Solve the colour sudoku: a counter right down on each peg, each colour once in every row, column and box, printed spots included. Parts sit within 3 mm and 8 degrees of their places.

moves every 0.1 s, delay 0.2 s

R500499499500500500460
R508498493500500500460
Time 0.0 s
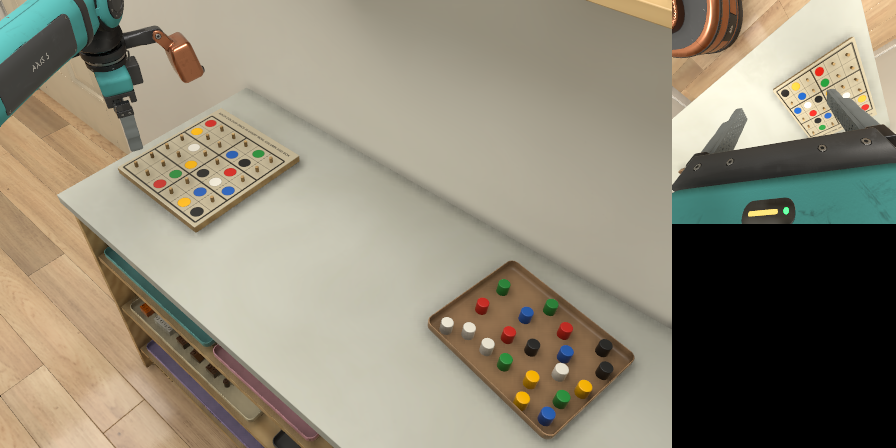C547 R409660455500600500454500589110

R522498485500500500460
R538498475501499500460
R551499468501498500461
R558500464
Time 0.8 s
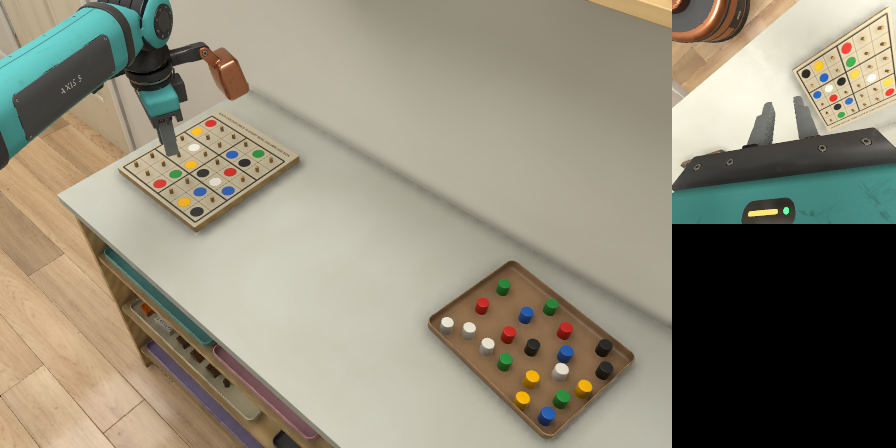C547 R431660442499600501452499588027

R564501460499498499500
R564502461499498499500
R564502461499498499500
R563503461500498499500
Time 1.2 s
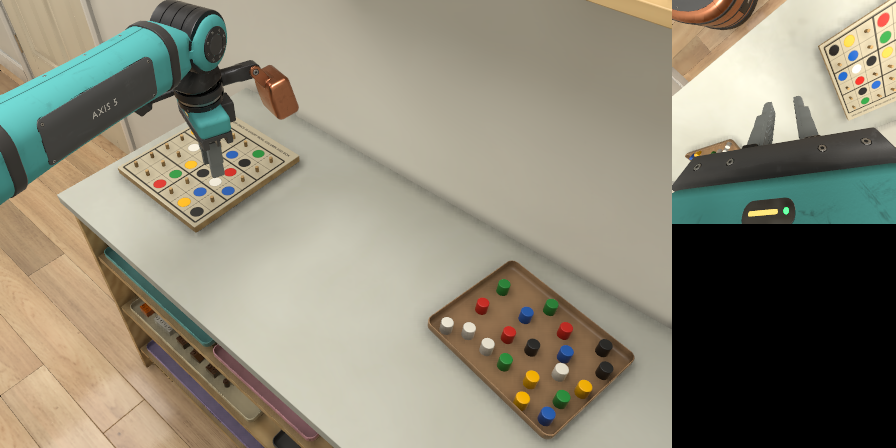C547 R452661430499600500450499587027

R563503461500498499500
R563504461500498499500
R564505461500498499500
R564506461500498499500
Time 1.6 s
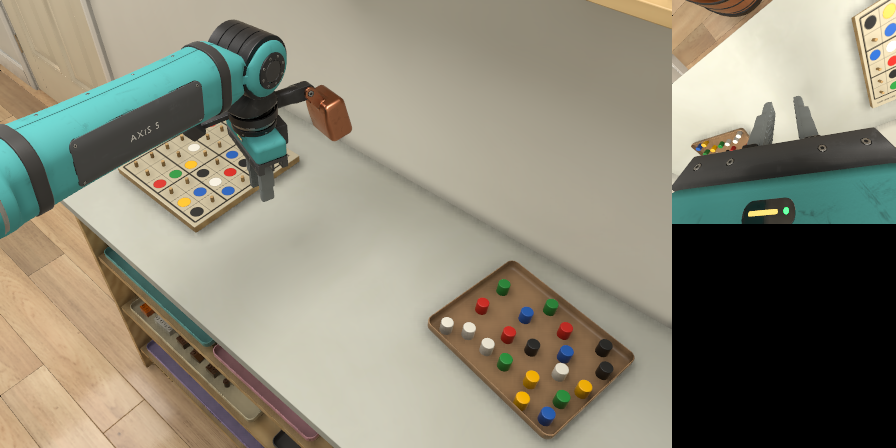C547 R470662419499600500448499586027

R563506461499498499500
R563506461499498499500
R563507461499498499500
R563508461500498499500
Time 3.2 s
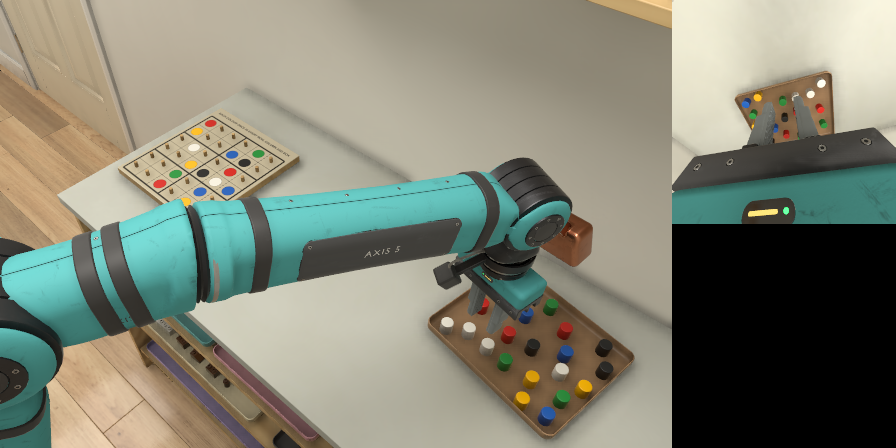C547 R555679369499600501440499580027

R550542470500498499500
R543548473500498500500
R535553479500498500500
R524552485500498499500
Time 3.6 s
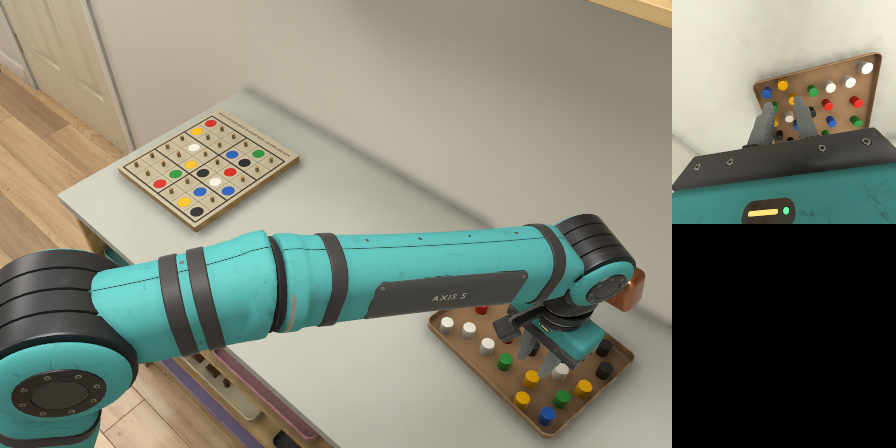C547 R571690359500600500439500579027

R514545491500498499500
R506531495
R502517499
hold
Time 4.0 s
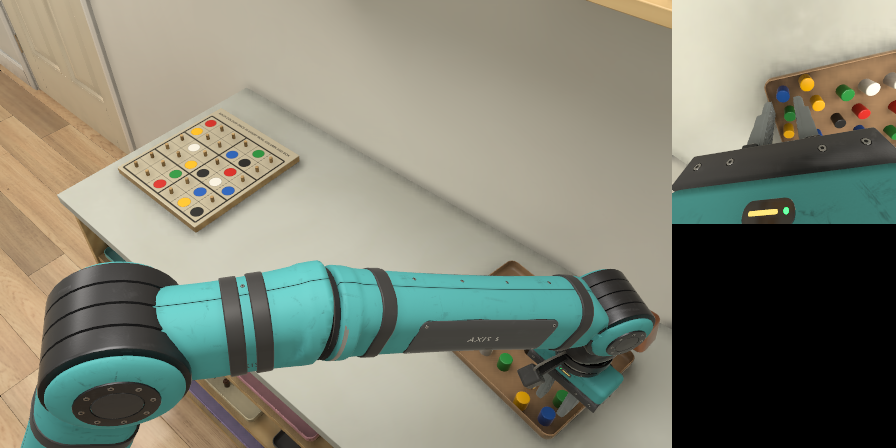C547 R581708353500600501437499578027

hold
hold
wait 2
R499498500
R498497500
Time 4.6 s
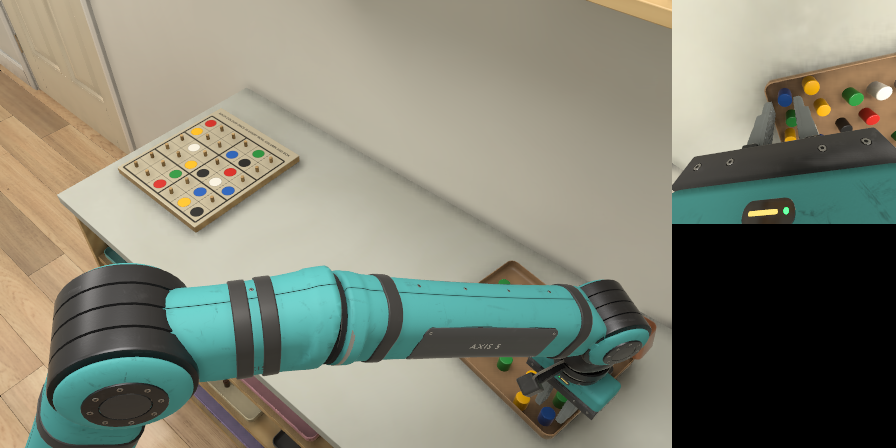C547 R582711353500600501437499577027

hold
hold
R499498501
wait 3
R500501501
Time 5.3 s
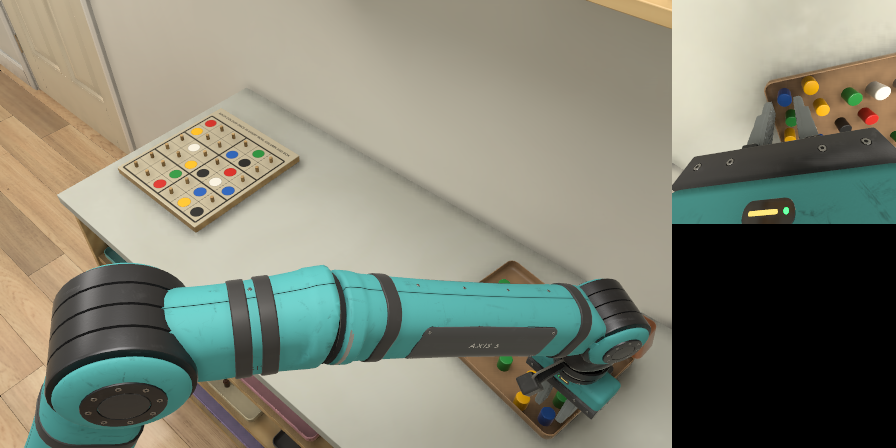C547 R582711353500600501437499577027

R500505502
R500513502
R500519501
R499521500
R499518500
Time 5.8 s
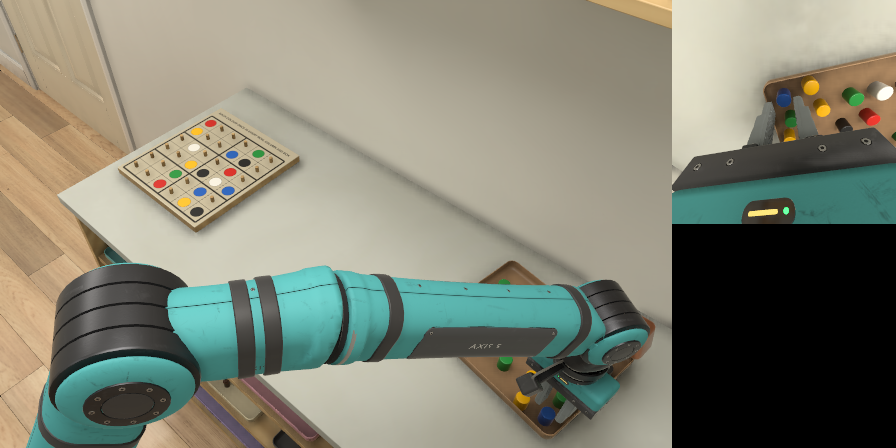C547 R582713354500600501437500577027

R499511500
hold
hold
R499499500500500500485
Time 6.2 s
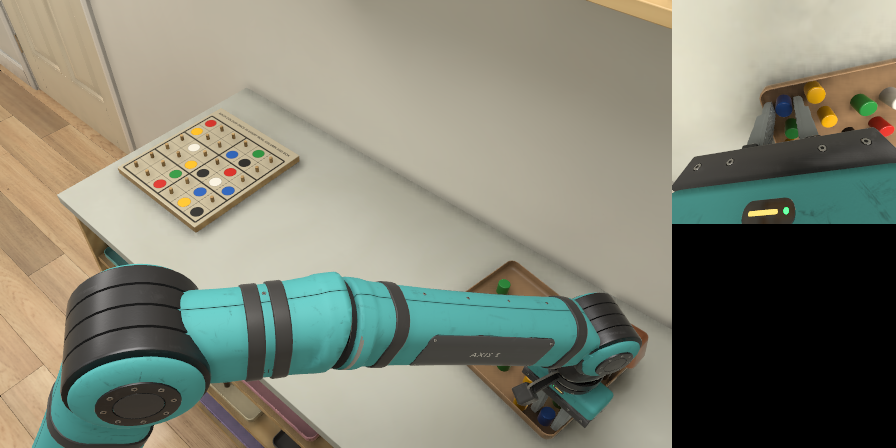C547 R582719354500600501437499577027

hold
hold
hold
hold
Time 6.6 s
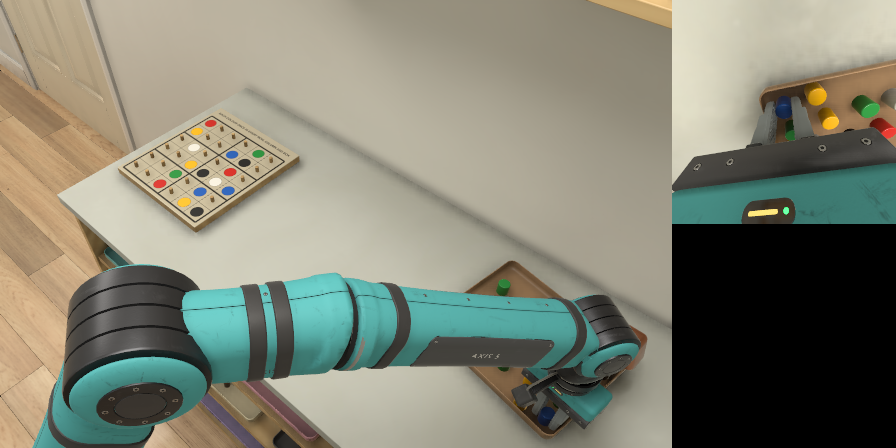C547 R582720354500600501437499577021

hold
R499485501
R496470503
R486459513499499499500
R474457524
R462467537499498500500
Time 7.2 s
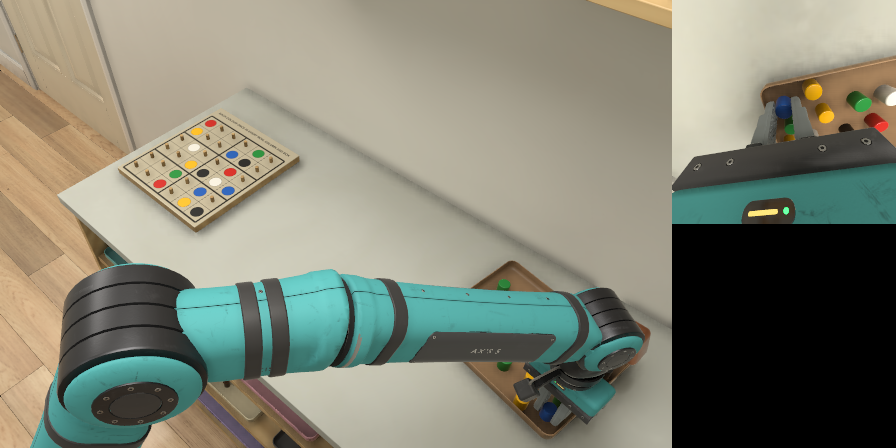C547 R582715354500600501437499577021

R454479544500497500500
R449491549500496501500
R447496550501496501500
R446498550501496500500
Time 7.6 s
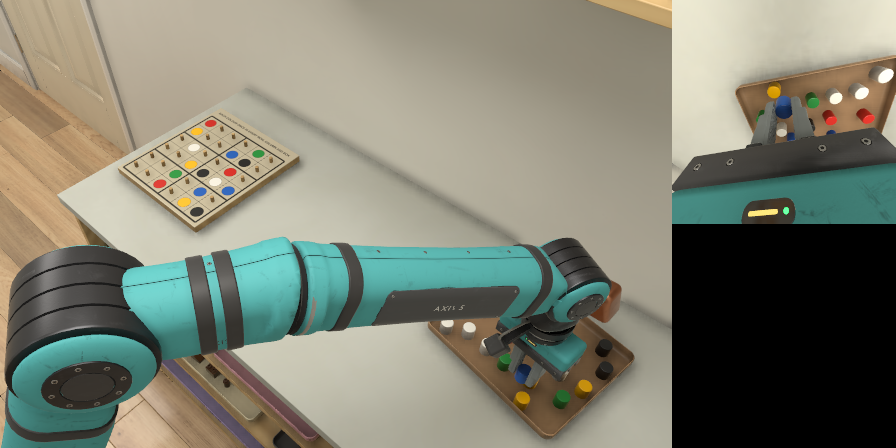C547 R570705366501600500435501576021

R447499550501497500500
R447499550500497500500
R447499550500497501500
R447498550500496501500
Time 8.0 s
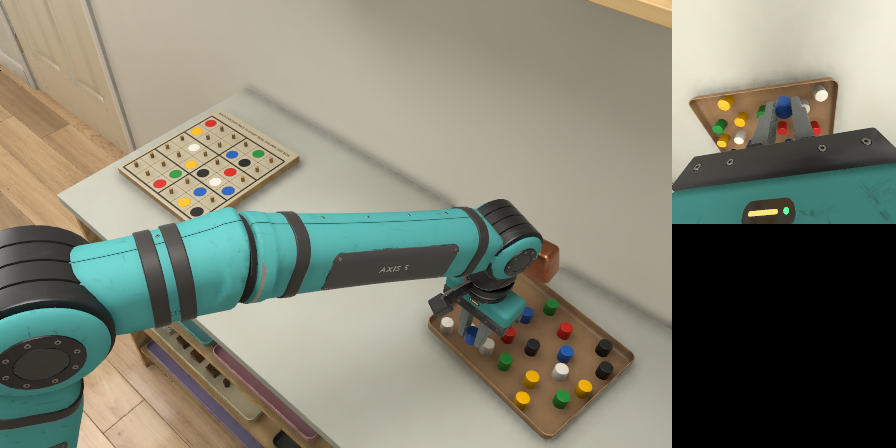C547 R552705382501600500431501573021

R446499550501496500500
R447499550501496500500
R447499550501497500500
R447498550501497501500
